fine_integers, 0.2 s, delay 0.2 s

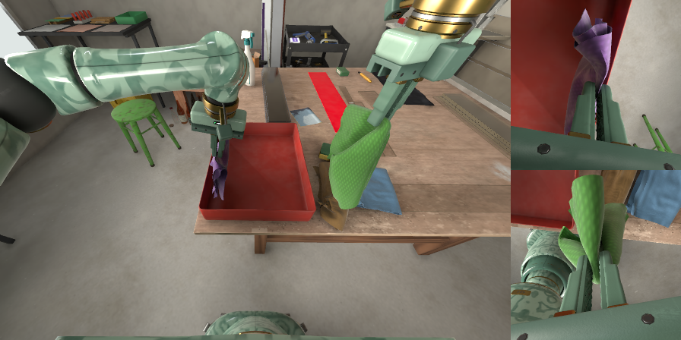R 449 -217 324, -1 0 -100, 33 -94 0, 10. L 509 99 181, 1 21 -98, 2 98 21, 4. Base. Head 0 50. Camera 182 0 497, 64 0 -77, 0 -100 0
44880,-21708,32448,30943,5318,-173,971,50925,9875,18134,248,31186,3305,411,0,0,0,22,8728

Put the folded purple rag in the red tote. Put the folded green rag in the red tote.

44891,-21723,32440,30945,5316,-176,555,50927,8737,16029,226,31065,3792,0,-1,-2,0,29,8730
